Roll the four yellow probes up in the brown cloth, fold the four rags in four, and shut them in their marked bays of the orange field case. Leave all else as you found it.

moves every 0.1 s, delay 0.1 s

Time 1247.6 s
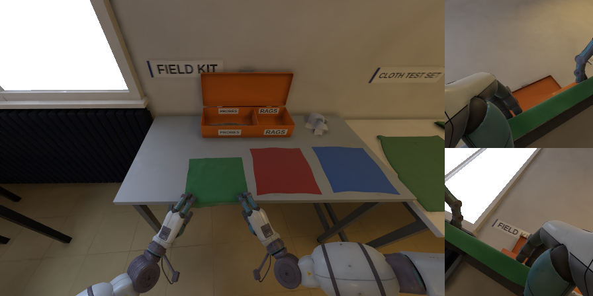C545 R521662326463547580480412542066t521516653i529602655m506602655e645602258 L466664324537547581480589458064t521484653i530400655m506399655e368627190 E500545

R500501497 Lm500505499
R500501497m500497500
R500502496i501496500 Lm500504499
Ri501496499m499497499
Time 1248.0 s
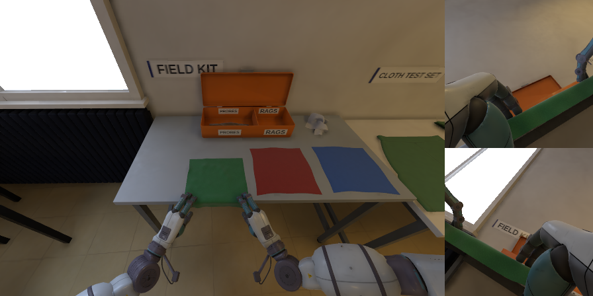C545 R521662324463547580480412542066t521516653i530602655m506602655e645602257 L466664324537547581480589458064t521484653i530400655m506399654e367627190 E500545

Rm499496499
Li499503500
Ri500496500
hold
R500502500
Rm500496500 Lm500505500
R500502501500501500500t500499500i499497500m500497500 Lt500501500i500502499m500504500
R500501502501501500500 L500502502500500499500
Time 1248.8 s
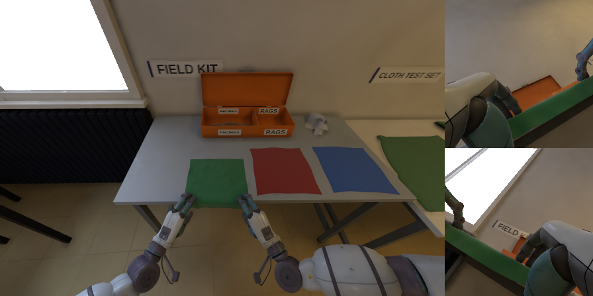C545 R521662324463547580480412542065t521516653i530601654m505601654e645602257 L466664324537547580480588458065t521484653i529399655m506399654e368627190 E500545

R500501502501500501500t500498500i499498501m501498500 L500501503501500499500t500502501i501501500m500502500
R501500503501500501500 L500500503501500499500t500502500i501500500
R501500503502500501500t500498500i500500501m500500499 L500500503501500499500i501498500m499501500
R500500503502500501500i501501500m500501500 L500499503502500499500t500501500i500498500m499500500
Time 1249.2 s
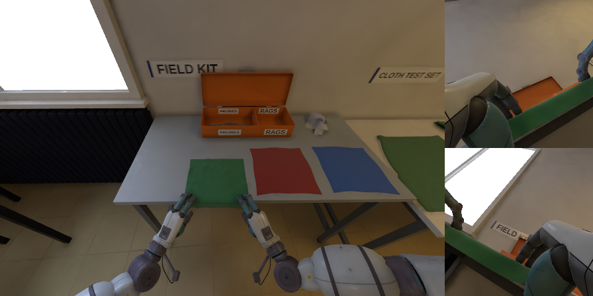C545 R521661325462545581481411541066t521514653i529600655m506600655e645603257 L466664325537545581481589459066t521486653i530400654m506400655e367627191 E500545

R500499503502500501500t500498500i501503499m500503500 L500499503t500501500i500497501m500498500
R500498503502500501500i500503499m500503500 L500499503502500499500t500501500m500497500
R500499503502500501500t500498500i500503500m500503500 L500498502t500502500i500498500m501496500
R500499502502500501500i500502500 L500498502502501499500
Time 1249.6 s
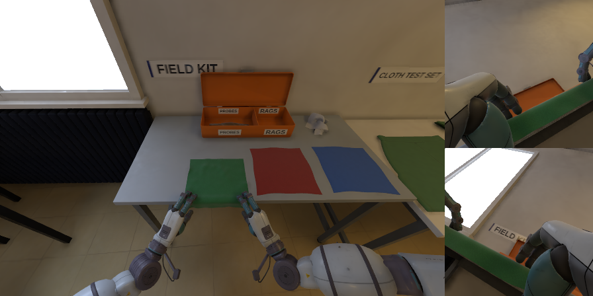C545 R521661326462542582482409538069t521513653i530602654m506602654e644604257 L466663326538542582482591461069t521487653i530396655m505398654e367628192 E500545

R500499502502500501500i500502500m500502500 L500498502502501499500i500498500m500497500
R501499502502500501500 L499499503502500499500
R500499503t500498500i500502500m500502500 L499499503502500499500t500502500
R500499503502500501500i500501500 L500499502502500499500m500499500
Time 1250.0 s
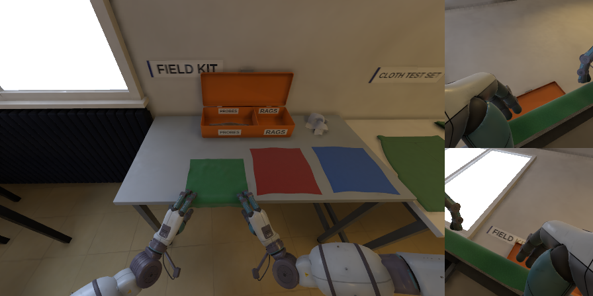C545 R521660327461539584484408535073t521511653i530605655m506605654e644604257 L466662327539540583483592464074t521489653i530394655m506395654e367627194 E500545

R500499503502500501500i500501500m500502500 L500499502502500499500i500499500m500499500
R500500502502500501500i500501500 L500499502502500499500m500499500
R500499502502501501500m500500501 L500498503502500499500
R501499503502501501500m500499500 L500499503502500499500
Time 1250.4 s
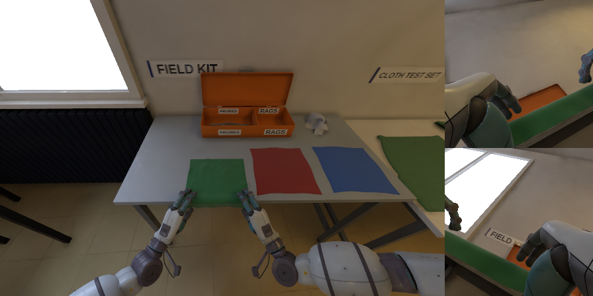C545 R521659328461536585485407533076t521510653i530606655m506607654e643605258 L466662328539537584485593467076t521490653i530394655m506394654e366628196 E500545

R501499503502500501500t500503500i500497500m500496500 L500499503502500499500t500497500i500503500m500503500
R501499503502500501500t501506500i500496500m500498500 L499499503502500499500t500496500i500502500m500501500
R501498503502500501500t500501500i500499500 L499498503t501489500i499506500m500503500
R501498502t500502500i500497500m500497500 L499497502501500499500t500498500i500502500
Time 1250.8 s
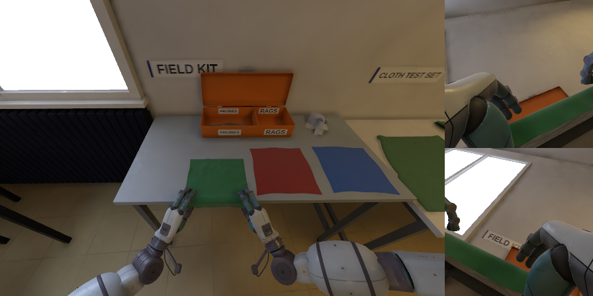C545 R521659329461533586486406530071t521512653i530604655m506604655e642606258 L466661329540534585486594470073t521488653i530395655m506395654e367628198 E500545

R501497500t500504500i500495500m500495500 L499497499t500498500i500504500m500505500
R500497497t500504500m500495500 L499498497499500500500t500497500i500505500m500505500
R500497495499500499500t500504500i500495500m500495500 L500497495499500501500m500505500
R500498495498500499500t500504500i500495500m500495500 L500497495498500501500i500505500m500505500
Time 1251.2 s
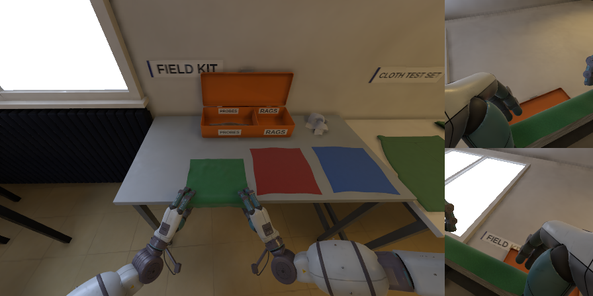C545 R521658329461532586487405529063t521516653i530600655m506600655e643605258 L465660329540533585487594470063t522483653i530401655m506400655e366628198 E500545

R500498495498500499500i500495500m500495500 L500497495498500501500t500497500i500505500m500505500
R500498495498500499500t500504500i500495500m500495500 L500498495498500501500t500497500i500506500m500505500
R500497495498500499500t500504500i500495500m500495500 L500498495t500496500i500506500m500505500
R500497495498500499500t500504500i500495500m500495500 L500498495498500501500t500496500i500505500m500505500e500498492
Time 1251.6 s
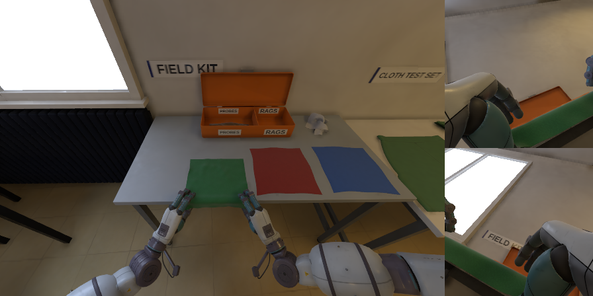C545 R521657327461535585485406532053t522520653i530593655m506594655e644604257 L465659327540536584485593467052t522479653i530407655m506406655e365627196 E500545

R500498496498500499500t500504500i500495500m500495500 L500497496498500501500t500496500i500505500m500505500e500499492
R501498496t500504500i500496500m500496500e503495502 L500498496498500501500t500496500m500505500e500499493
R501498498498500499500t500505500i500496500m500496500e503495502 L500498498498500501500t500496500i500503500m500505500
R500497499498500499500t500505500 L500497499498500501500t500496500m500503500
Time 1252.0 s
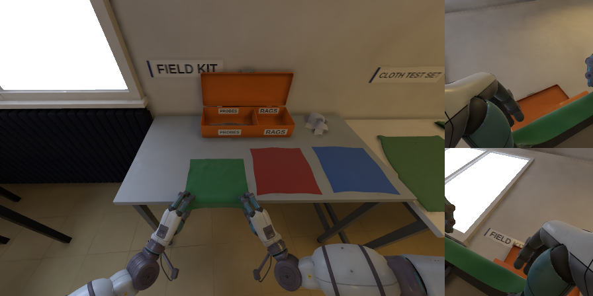C545 R522656325462538584484407534042t522525653i530587655m506587655e645603256 L465658325539539583484592465041t522474653i530414655m506412655e365626193 E500545

R499498500498500499500t500505500i500497500m500497500 L500498500498500501500t499495500i500503500m500503500
R500498499498500499500t500502500i500499500m500499500 L499498499498500501500t499498500i500502500m500501500
R500498500498500499500t500507499i500495499m500497499 Lt500493498i500506498m500503499
R500498500498500499500t499501500i500499500m500498500 L500498499498500501500t500499500i500502500m500501500
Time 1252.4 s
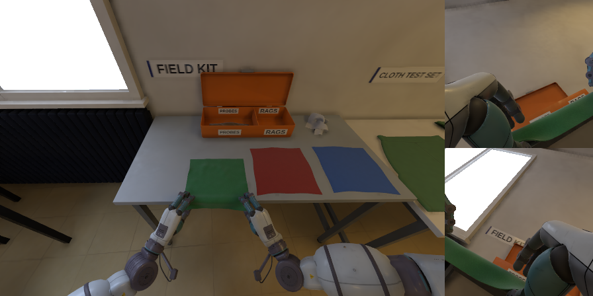C545 R522655325462541583483409537033t522530653i530584655m506584655e647601256 L465657325539542582482591462032t521469653i530417655m506416654e365625191 E500545

R500498500498500499500t499504500i500497500m500497500 L500498500498500501500t500497500i500502500m500503500
R500498499t500503499m500499500 L500498500498500501500t500498501
R500498499498500500500t501510498i500494499m500497499 L500499500498500501500t500496500i500502500m500503500
R500498499498500499500t500502500i500498500m500498500 L500498499498500501500t500496499i500503499
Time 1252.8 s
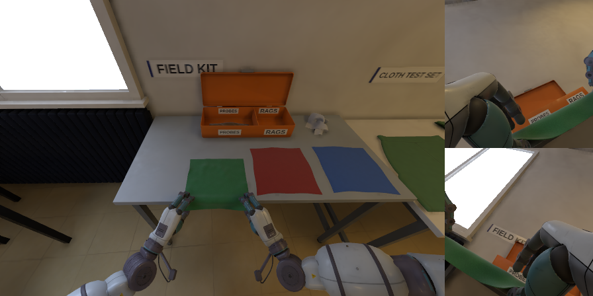C545 R522654325463543582482410539026t521535653i530580654m506581654e647600256 L465656325538544581481590460026t522466653i530420654m506419654e365625190 E500545

R501498500498500499500t500501501i500498500m500497500 L500498499498500501500t501490497i500508498m500504499
R501498499498500499500t500499500m499500500 L500498499498500501500t500498500i500502500m500502500
Rt501509498i500493498m500497499 L500498500t500497500i500501500m500501500
Rt500501500i500500501m500499500 Lt501490498i500505499m500504499
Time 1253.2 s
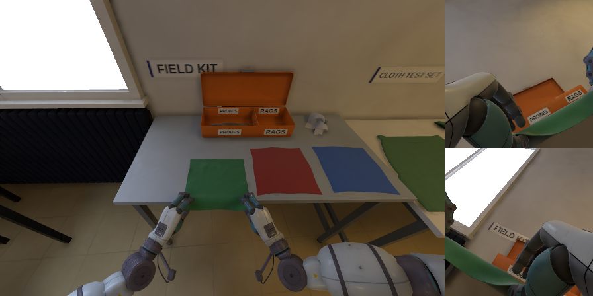C545 R522654324463546581481411542019t522538653i530577654m506579654e648599256 L465656324538547580480588457014t522458652i530426653m506423654e366625188 E500545

R499500500t500505499i500498499m500498499 Lt499502501i500498501m500500501
Rt499496501i500503501m500501501 Lt500499500i500501500m500501500
Rt499497501m500500501 Lt499507502i500496501m500498501
Lm500499500
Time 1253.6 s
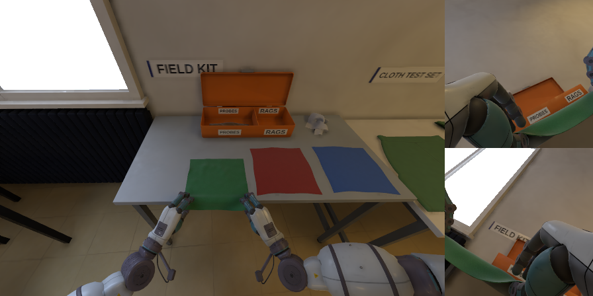C545 R522653324464547581481412542013t522542652i530575654m506577654e648599255 L465655324538548580480588457012t522457652i530425654m506424654e366625187 E500545

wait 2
Rt500501500i500499500m500499500 Lt500499500m500501500
Rt500502500 Lt500498500
Rt501507498i500496499m500498499 Lt501493498i500503499m500502499
R500499500t500502500i500498500m500498500 Lt500498500i500501500m500502500
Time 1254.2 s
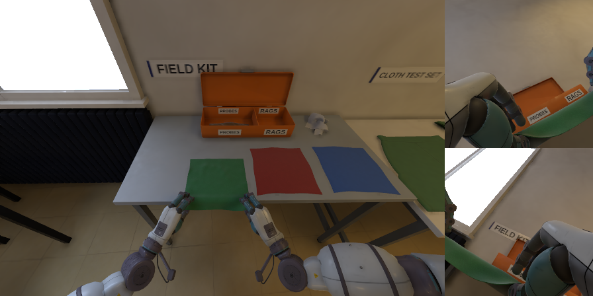C545 R522653324464547581481412542016t521540653i530576655m506577655e648599256 L465655324538548580480588457016t521460653i530423654m506424654e366625187 E500545

Rt500502500i500498500m500499500 L500499500i500499500m500501500
Rt500509498i500494498m500497499 Lt500493498i500504499m500502499
Rt500499500i500499500m500499500 Lt499500500i500501500m500501500
Rt500502500i500498500m500498500 Lt500499500i500499500
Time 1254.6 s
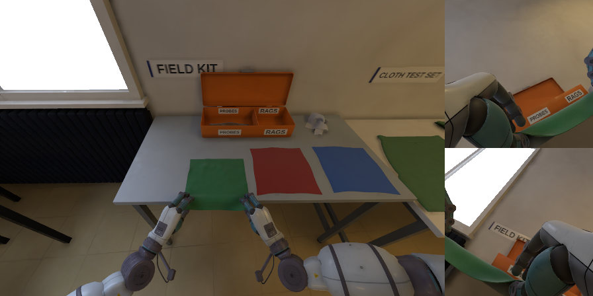C545 R522653324463547581481412542008t522545652i530572654m506575654e648599256 L465655324538548580480588457010t522456653i530425654m506426654e366625187 E500545

Rt499495502i500504502m500501501 Lt501493498i500503499m500502499
Ri500502500m500500501 Lt502484495i500509497m500505498
Rt500498500i500500501m500499500 Lt502483494i500510497m500506498
Rt500502500i500498500 Lt501486494i500508497
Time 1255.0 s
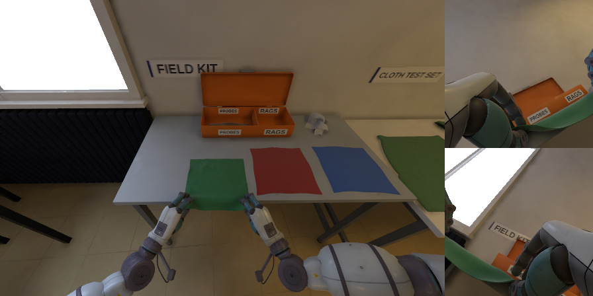C545 R522653324463547581481412542010t521543653i530573655m506574655e648599256 L465655324538548580480588457000t523449651i530429652m506428653e366625187 E500545

Rt501506499i500495499m500498499 Li500508497m500505498
R500499500t500502500i500498500m500498500 Lt501486494i499509497
Rt500504499i500496499m500498500 L500499501t501486495
Rt500498500i500501500m500500501
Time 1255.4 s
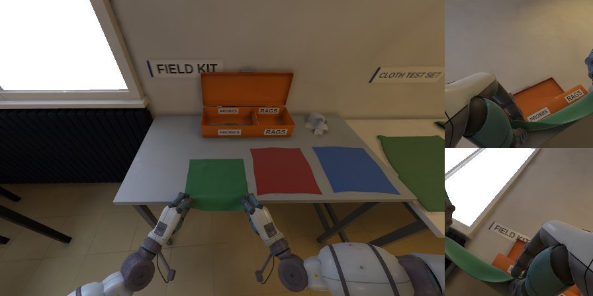C545 R522653324463547581481412542003t522547653i530570654m506572654e648598255 L465655324538548580480588457000t523448650i530430652m505429653e366625187 E500545

Rt500501500i500499500m500499500 Li500509497
Rt500505499i500496499m500498499 Lm501505499
Rt501513496i500491497m500495498 Lt501485494
Rt500498501i500501500m500499500 Li500510497
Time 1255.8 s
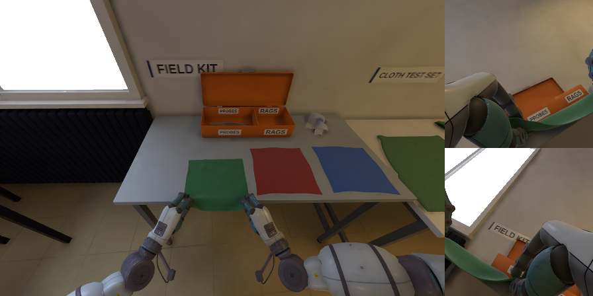C545 R522653324463547581481412542001t522548652i530568654m506570654e648598256 L465655324538548580480588457000t523448651i529430653m506430653e366625187 E500545

Rm500498501 Lm500505498
Rm500497501 Lt501484494
Ri500501500m500495500 Li500510496m500506498
Rm500495500 L500500501
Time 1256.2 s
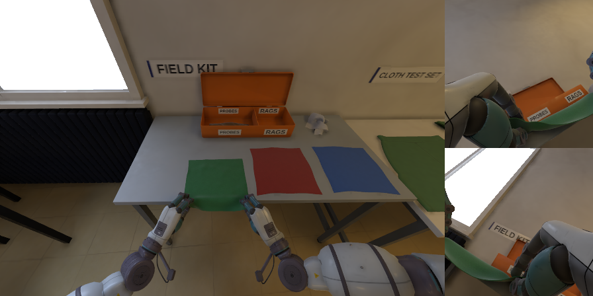C545 R522653324464547581481412542001t522547653i530569654m506567655e648598256 L465655324538548580480588457000t523448651i530430653m506430653e366625187 E500545

Rt500501500m500498500
Rt501510497i500495498m500498498 Li500511496m501506497
Rt502519493i500489496m500495496
Rt502523491i500487495m500493496
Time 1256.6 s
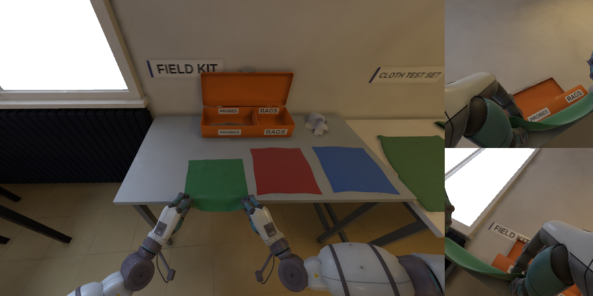C545 R522653324464547581481412542000t522548653i530568654m506563654e648598256 L465655324537548580480588457000t523448651i530431653m506431654e366625187 E500545

hold
Rm501494497 Lt500483494
Rt502520492
Li499511496
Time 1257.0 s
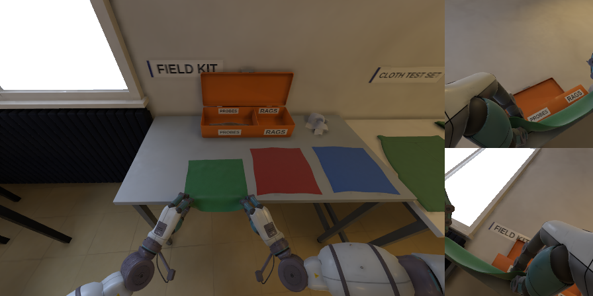C545 R522653324464547581481412542000t522551652i531567653m505563653e648598256 L465655324537548580480588457000t524448651i530430653m506431654e366625187 E500545

hold
Lm500507497
Li499512495
Lt501483493
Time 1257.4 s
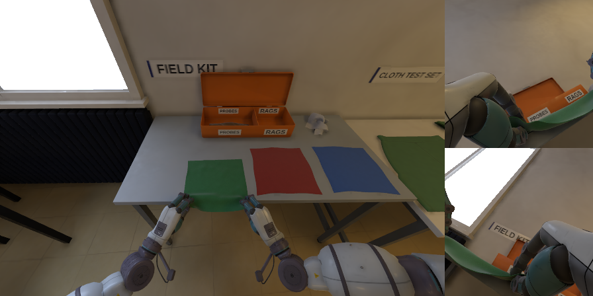C545 R522653324464547581481412542000t522551652i531567653m506563653e648598256 L465655324537548580480588457000t524447651i530430654m506431654e366625187 E500545

hold
hold
hold
Le498498504
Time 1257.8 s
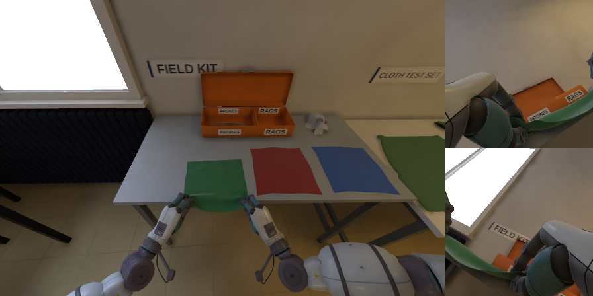C545 R522653324464547581481412542000t522551652i531567653m506563654e648598256 L465655324537548580480588457000t524447651i529430653m506433653e366625187 E500545

Le490494512
Le484490519
R500500501499500500500 L500501501e481488523
Le481486525
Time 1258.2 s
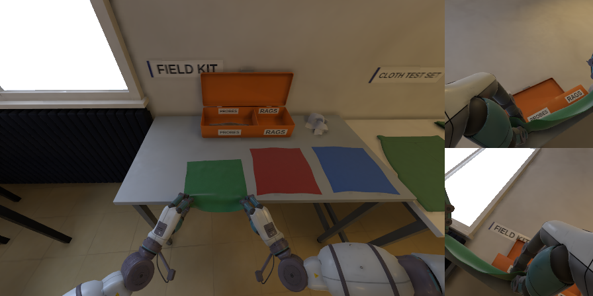C545 R522653324464547581481412542000t521552652i531567653m506563654e648599256 L465655324537548580480588457000t524447651i529430653m506433653e362623191 E500545

R500499500499499500500 L500500501499500500500e485489519
R500498500498499500500 L500498501497500500500e492493509
R500496501496500500500 L500496502495500500500e498498499
R500494502494500500500 L499493503494500500500
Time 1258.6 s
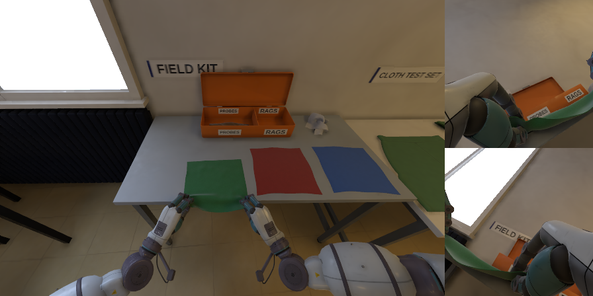C545 R522653324463548579480412544000t521552652i531567653m506564654e649598255 L465655324537549579480587455000t524447651i529430653m506433653e357618198 E500545

R500492502491500499500 L498491504492500501500
R500490504489500499500 L499489503490500501500t500486494i500511496m501504498
R500488504488499500500 L499488503488500500500t500489496i500509497m500503499
R500488504488499500500 L499488503488500500500t500487495i500510497
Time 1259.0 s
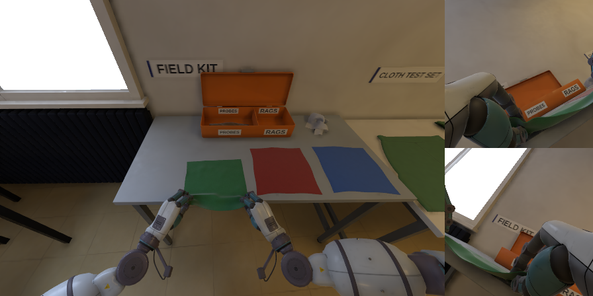C545 R522650325463557573480418554000t521552652i531567653m506564654e651594255 L464652325537557573479582446000t524447651i530430654m506433653e357618195 E500545

R500488505489500499500e506483505 L499487505488500501500t500489496i500509497
R499489506488500499500 L500489506488500501500t499490496
R500489508488500500500i498488495 L499489508487500500500t500488496i499510497
R500488510488500500500 L499490509487500500500t500486495i499511496m501503499
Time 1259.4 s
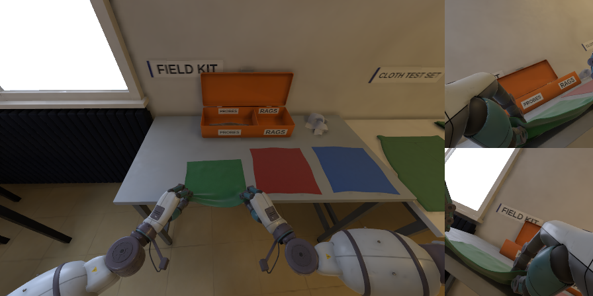C545 R522646327463570561479430568000t520552652i531567653m506564654e655586257 L464647327537570561479570432000t524447651i530429654m505434653e347608209 E500545

R500487511488500500500 L500488510488500500500t500484493i499513495m501504498
R500487512488500500500 L500489511488500501500t501482493i500514495m501505498
R501488513488500500500 L500489512488501500500
R500488513488500500500 L499489512488501500500
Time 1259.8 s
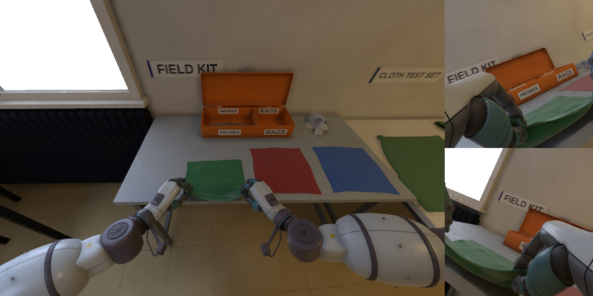C545 R521641331463579548479442579000t520552652i529567653m506565654e656579261 L464642331536580548479558421000t524446652i530429654m506434653e341598224 E500545

R500489513488500500500e501479514 L499490512487500500500
R500490513488500500500 L500491513487500500500i499515494
R500491515488500500500 L500492514488500500500
R500493515488500500500 L499494515488500500500
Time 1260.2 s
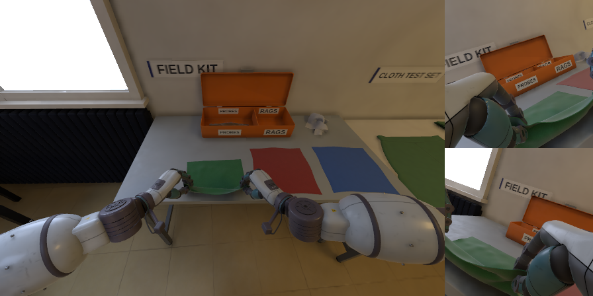C545 R521638335463586536479454586000t520552652i529567653m506565654e656573265 L464639336537586536479545413000t524446652i531429654m506435653e340593233 E500545

R500494516488500500500 L499494516488500501500
R501495517488500500500 L500495516488500501500
R500495517488500500500 L500496516488501500500
R500495517488500500500 L500496516488500500500
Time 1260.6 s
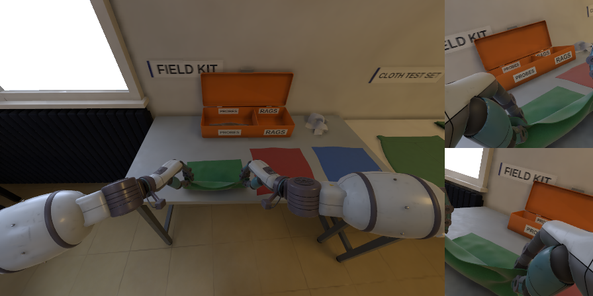C545 R521636341463591521479470593000t521552652i529567653m506564654e655567271 L464637341536591521479530407000t524446652i531429654m506435653e340589244 E500545

R500496517488500499500 L500495516488500500500
R501496517488500499500e493478519 L500496516488500500500e505492525
R500496516488500500500e492478519 L499497516488500500500t500485494i498513495
R500497517488500500500 L499498516488500500500t500484493i498514495
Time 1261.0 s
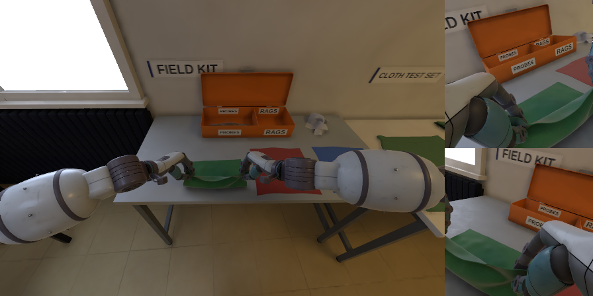C545 R521635347464593505479486597000t521552652i529567653m506564654e652560278 L464636347537593505479514403000t524446652i531429654m506435653e342587253 E500545

R500499517488500500500 L500499516488500500500t500485494i499513495
R500499517488500500500 L500500516488500500500t500484493i499514494
R501501516488500500500 L500502515488500500500t500485494i499513495
R500502516489500500500 L500503515488500500500t500487495i499512496m500502499
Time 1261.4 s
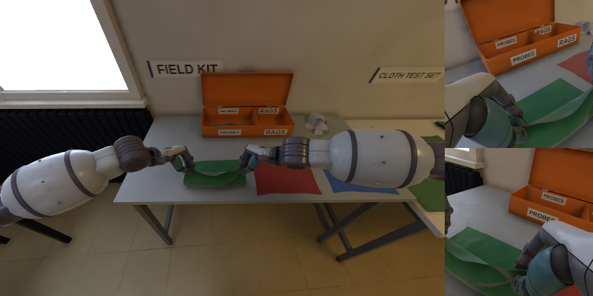C545 R521635353463592489479503598000t521552652i529567653m506564654e648553285 L464636353537592490479497402000t524446652i530429654m506435653e346585262 E500545

R500503515489500499500 L500503515489500500500t500491497i500510497m500501500
R500504515488500499500 L500502516489500500500t499493497i500509497
R500503516488500500500 L499503515488500501500t499494498i499508497
R501504516488500500500e486492517 L499503515488500501500
